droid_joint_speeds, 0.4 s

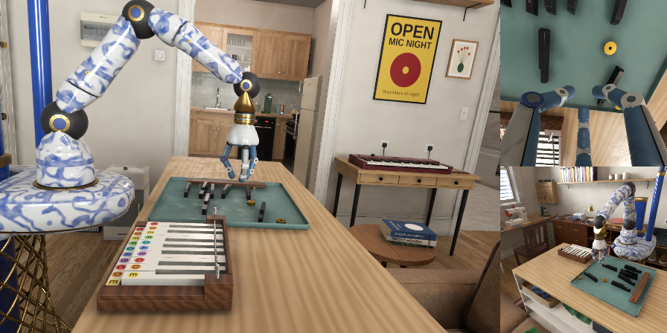R joints -9 28 -17 96 10 57 13, 538 -26 978, 0 1 -100, 91 -41 0, 29, tips 0 -22 147, 19 11 147, -19 11 146. Torso joints 529. Base. Camera 431 -933 1209, 14 97 -22, 99 -13 8

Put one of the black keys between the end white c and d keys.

[-0.35, 0.31, 0.21, -0.53, -0.13, 0.19, -0.01, 0.79, 0.000, 0.000, 0.000, 0.000, 0.000, 0.000, 0.000, 0.000, 0.000, 0.000, 0.000, 0.000, 0.000]
